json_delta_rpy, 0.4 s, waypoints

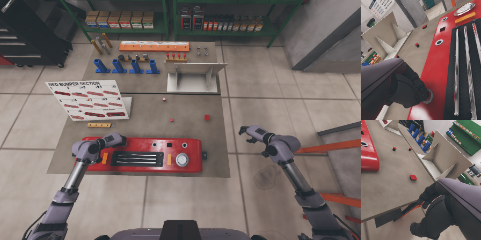R 390 -391 141, 3 1 -100, 82 57 3, 40, tips 15 19 124, 23 74 126, 5 75 125, -11 40 66, -27 38 59. L 361 372 78, 1 -2 -100, -62 78 -3, 0, tips 15 -41 124, 21 -52 125, 5 -53 125, -11 -40 62, -27 -38 57. Base. Head 0 69. Camera 216 0 874, 36 0 -93, 0 -100 0

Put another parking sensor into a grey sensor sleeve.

{"right": {"position": {"x": -0.1, "y": 0.4, "z": 0.3}, "thumb": {"thumb_x": -0.1, "thumb_y": -0.3, "thumb_z": -0.1}, "index": {"index_x": 0.4, "index_y": 0.0, "index_z": 0.0}, "middle": {"middle_x": 0.0, "middle_y": 0.3, "middle_z": 0.0}, "ring": {"ring_x": -0.1, "ring_y": 0.0, "ring_z": -0.3}, "little": {"little_x": 0.0, "little_y": 0.0, "little_z": 0.1}}, "left": {"position": {"x": 17.2, "y": 10.9, "z": 47.3}, "rotation": {"roll": 0.1, "pitch": -0.1, "yaw": 9.3}, "thumb": {"thumb_x": 0.4, "thumb_y": -3.5, "thumb_z": -1.0}, "index": {"index_x": 0.0, "index_y": 3.0, "index_z": -1.0}, "middle": {"middle_x": 0.0, "middle_y": 1.0, "middle_z": 0.0}, "ring": {"ring_x": 0.0, "ring_y": -1.0, "ring_z": -2.0}, "little": {"little_x": 0.0, "little_y": -1.0, "little_z": -2.0}}, "base": {"forward": 0.0, "left": 0.1, "turn_left": 0.0}}
